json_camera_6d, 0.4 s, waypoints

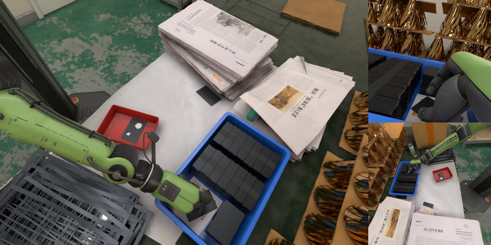R 45 183 504, 51 35 79, 68 39 -61, 14, tips 15 26 124, 16 67 125, 6 44 68, -10 41 62. Camera 1312, 7 -51 -86
{"arm": {"position": [0.045, 0.183, 0.504], "rotation": [0.524, -0.851, 0.038, 0.684, 0.394, -0.614], "gripper": 0.014, "thumb": [0.015, 0.026, 0.124], "index": [0.016, 0.067, 0.125], "middle": [0.006, 0.044, 0.068], "ring": [-0.010, 0.041, 0.062]}}

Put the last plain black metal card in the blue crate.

{"arm": {"position": [0.051, 0.149, 0.447], "rotation": [0.522, -0.852, 0.035, 0.679, 0.391, -0.622], "gripper": 0.014, "thumb": [0.015, 0.027, 0.124], "index": [0.016, 0.067, 0.125], "middle": [0.006, 0.044, 0.074], "ring": [-0.010, 0.041, 0.065]}}
